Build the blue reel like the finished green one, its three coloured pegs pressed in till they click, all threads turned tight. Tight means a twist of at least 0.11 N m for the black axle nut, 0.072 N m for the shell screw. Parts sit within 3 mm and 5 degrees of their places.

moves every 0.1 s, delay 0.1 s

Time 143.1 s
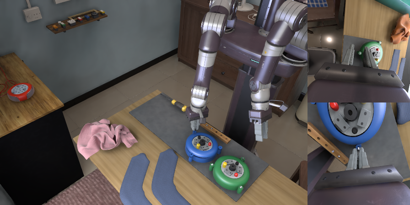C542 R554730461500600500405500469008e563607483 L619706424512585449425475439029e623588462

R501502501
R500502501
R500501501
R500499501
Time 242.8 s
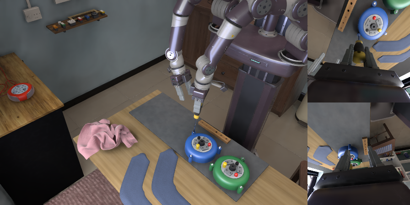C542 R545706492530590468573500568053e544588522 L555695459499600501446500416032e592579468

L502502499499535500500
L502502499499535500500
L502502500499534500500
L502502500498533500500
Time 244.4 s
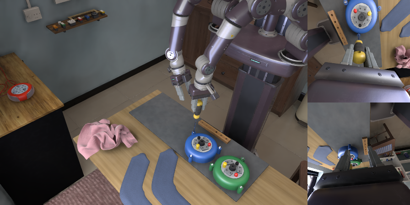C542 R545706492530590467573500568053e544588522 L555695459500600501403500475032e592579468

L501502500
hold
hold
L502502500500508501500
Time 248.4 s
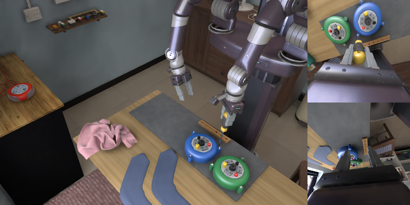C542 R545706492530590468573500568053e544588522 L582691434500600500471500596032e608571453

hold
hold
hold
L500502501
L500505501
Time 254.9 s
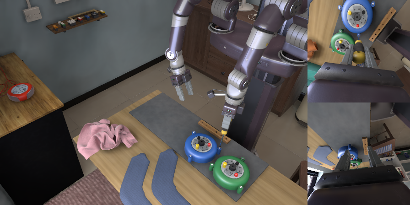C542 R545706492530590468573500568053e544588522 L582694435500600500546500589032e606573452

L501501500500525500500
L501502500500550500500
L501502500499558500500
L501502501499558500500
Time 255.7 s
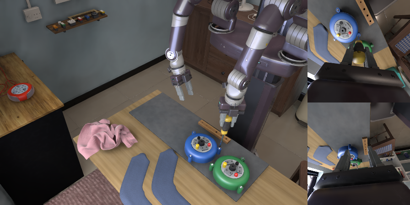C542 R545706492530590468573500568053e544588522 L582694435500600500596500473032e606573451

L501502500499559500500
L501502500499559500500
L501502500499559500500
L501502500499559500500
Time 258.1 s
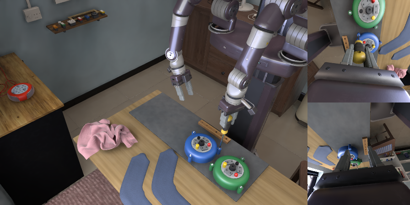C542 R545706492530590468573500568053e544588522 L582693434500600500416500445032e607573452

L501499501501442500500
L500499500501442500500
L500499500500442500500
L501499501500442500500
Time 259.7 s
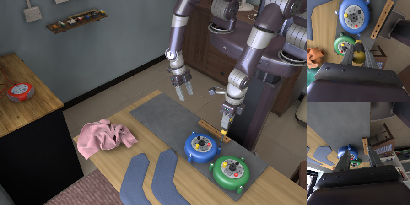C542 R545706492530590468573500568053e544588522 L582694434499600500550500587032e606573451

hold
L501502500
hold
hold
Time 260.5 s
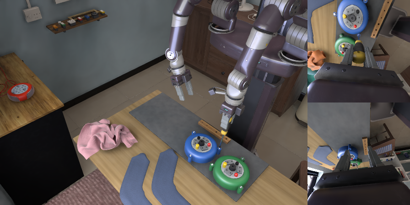C542 R545706492530590468573500568053e544588522 L582694435500600500582500558032e606573451

L501502500500559500500
L501502500499559500500
L500502501499560500500
L500502501499559500500
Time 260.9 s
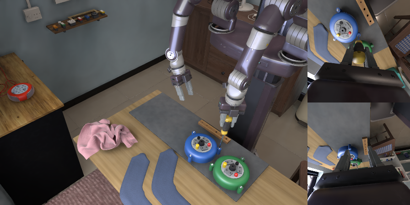C542 R545706492530590468573500568053e544588522 L582694435499600500596501473032e606574451

L501502501499559500500
L501502500499559500500
L501502500499559500500
L501502500499559500500
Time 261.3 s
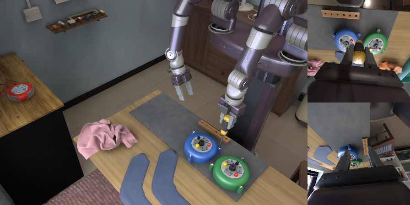C542 R545706492530590468573500568053e544588522 L582694435500600500539500408032e606574451

L501502500499560500500
L501502501499560500500
L501502501499559500500
L501502500499559500500
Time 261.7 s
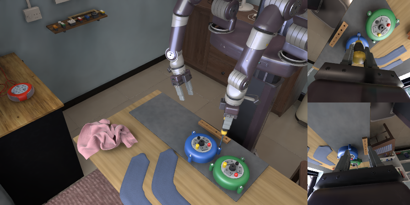C542 R545706492530590468573500568053e544588522 L582694435500600500452500412032e606574451

L501502500499559500500
L501502500499559500500
L501502500499559500500
L501503500499559500500
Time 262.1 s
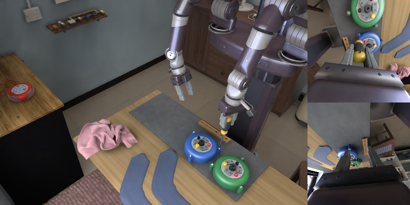C542 R545706492530590468573500568053e544588522 L582694435500600500402500482032e606574451

L501503500499559500500
L501502500499555500500
L501499500499535501500
L501496500500509501500
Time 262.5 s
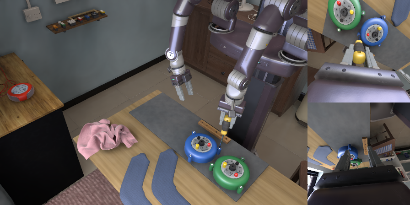C542 R545706492530590468573500568053e544588522 L582694435500600500419500559032e606574451

L501496500500478500500
L501497501500454500500
L501498501500444501500
L501499501500442501500
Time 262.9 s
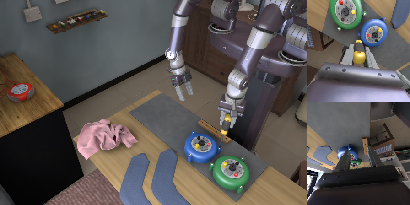C542 R545706492530590468573500568053e544588522 L582694435500600500402500520032e607573452

L501499501501442500500
L501499501501442500500
L501499500501442500500
L501499500501442500500
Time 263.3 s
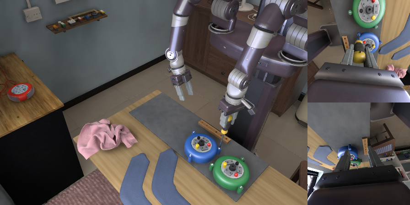C542 R545706492530590468573500568053e544588522 L582694435500600500423500436032e607573452

L500499501501442500500
L500499501500442501500
L501499500500442501500
L501499500501442500500
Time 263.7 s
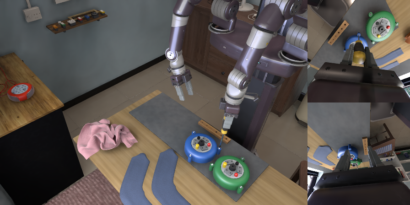C542 R545706492530590468573500568053e544588522 L582694435499600500502500400032e607573452

L501499500501443500500
L501500501501443501500
L501499501500442501500
L501499501501442500500
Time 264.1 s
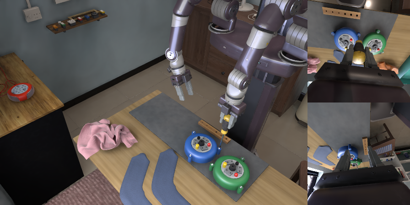C542 R545706492530590468573500568053e544588522 L582694434499600500571501430032e607573452

L501499501501442500500
L501499500500442500500
L501499500500442501500
L501499501500442501500
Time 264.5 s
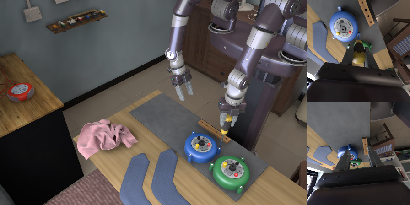C542 R545706492530590468573500568053e544588522 L582694434500600500599500512032e606573452

L501499501501442501500
L501500500501446501500
L501502500500467500500
L501505501500489500500
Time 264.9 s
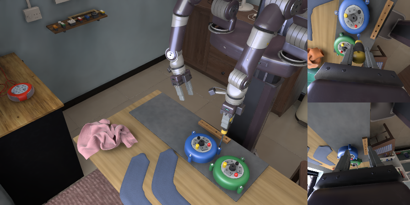C542 R545706492530590468573500568053e544588522 L582694434499600500550500587032e606573451

hold
hold
hold
L501503500500525500500
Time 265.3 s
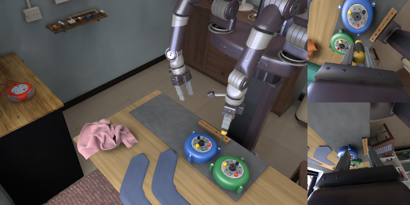C542 R545706492530590467573500568053e544588522 L582695435500600500546500589032e606574451

L501503500499550500500
L501503500499558500500
L501503500499559500500
L501503500499559500500
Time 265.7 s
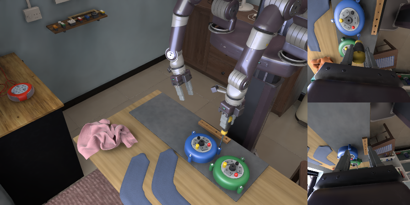C542 R545706492530590467573500568053e544588522 L582695435499600500592500538032e606574451

L501503500499559500500
L501503501499559500500
L501503501499559500500
L501503501499560500500
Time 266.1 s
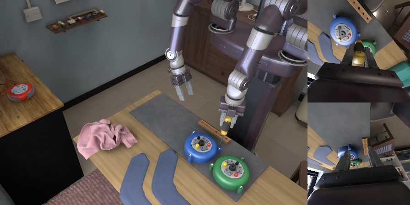C542 R545706492530590468573500568053e544588522 L582695435499600500588501452032e606574451

L501503501499560500500
L501503501499559500500
L501503500499559500500
L501503500499559500500
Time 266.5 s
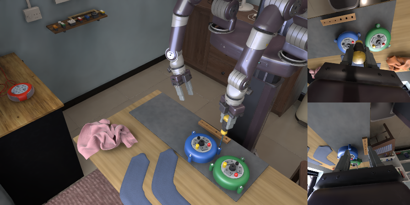C542 R545706492530590468573500568053e544588522 L582695435499600500517500402032e606574451

L501503501499559500500
L501503501499559500500
L501503500499560500500
L502503500499560500500
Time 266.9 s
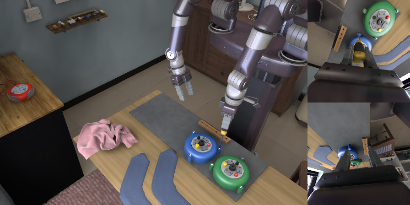C542 R545706492530590468573500568053e544588522 L582695435500600500443500418032e606574451

L502503500499559500500
L502503500499559500500
L501503500499559500500
L501503501499559501500
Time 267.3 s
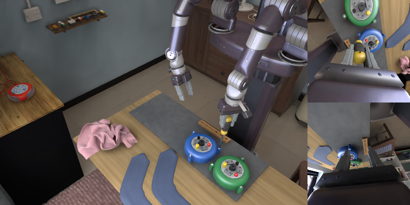C542 R545706492530590468573500568053e544588522 L582695435500600501400500493032e606574451

L501502501499555501500
L501500500499535501500
L501497500500509501500
L501496500500478501500
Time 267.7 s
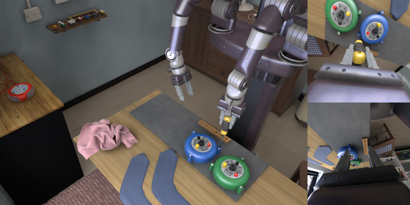C542 R545706492530590468573500568053e544588522 L582695435500600500422500562032e607574451

L501497501500454500500
L501498501500444500500
L500499501500442500500
L501499501501442500500
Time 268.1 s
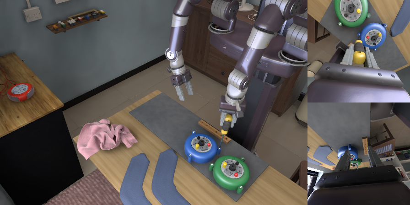C542 R545706492530590468573500568053e544588522 L582694435500600500400500498032e607573452

L501499500501442500500
L501499500500442500500
L501499501500442501500
L501499501501442501500
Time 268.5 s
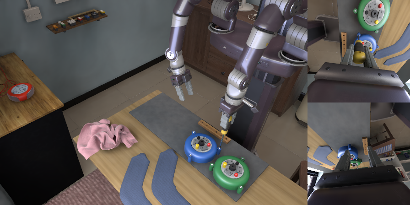C542 R545706492530590468573500568053e544588522 L582694435500600500439500421032e607573452

L501499500501442500500
L500499500501442500500
L500499501501443501500
L501499501500442501500
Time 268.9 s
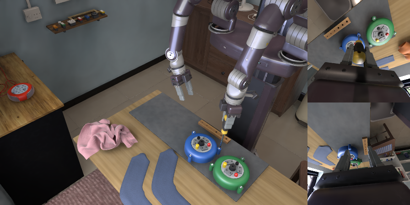C542 R545706492530590468573500568053e544588522 L582694435500600500524500403032e607573452

L502499500500442500500
L501499500501442500500
L501500501501442501500
L501500501501442501500
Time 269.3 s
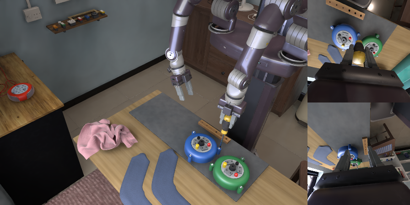C542 R545706492530590468573500568053e544588522 L582694434500600500591500458032e607573452

L501499500501442500500
L501499500500442500500
L501499501500442501500
L501499501501442501500
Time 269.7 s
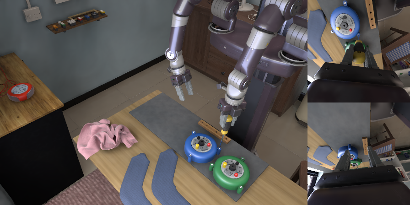C542 R545706492530590468573500568053e544588522 L582694434500600500590500544032e607573452

L501499501501446500500
L501502500500467500500
L501505500
L501504501
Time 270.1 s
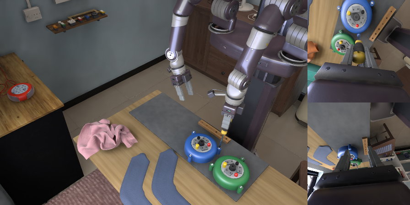C542 R545706492530590468573500568053e544588522 L582694434500600500547500588032e606574451

hold
L501503501500500500500
hold
hold
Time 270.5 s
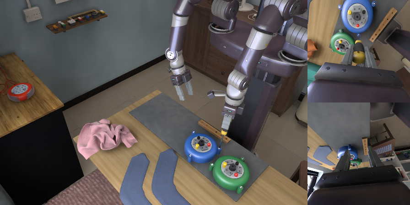C542 R545706492530590468573500568053e544588522 L582695435500600500546500589032e606574451

L501503500500525500500
L501502500500550500500
L501502500500558500500
L501502501499559500500
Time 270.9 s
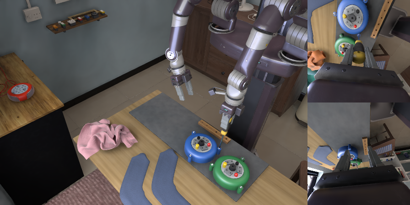C542 R545706492530590468573500568053e544588522 L582695434500600500582500558032e606574451

L501502501499560500500
L501503501499560500500
L501503501499559499500
L501503500499559499500
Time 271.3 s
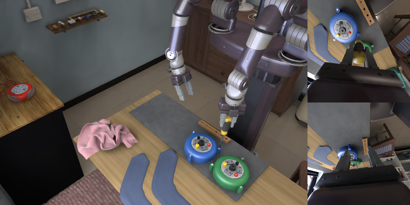C542 R545706492530590467573500568053e544588522 L582695435499600500596501472032e606574452

L501503500500559500500
L501503500500559500500
L501503501499559500500
L501503501499559500500
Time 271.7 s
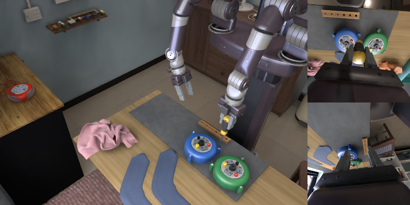C542 R545706492530590468573500568053e544588522 L582695434499600501539501408032e606574451

L502503501499559500500
L502503501499559500500
L502503501499559500500
L501503500499560500500
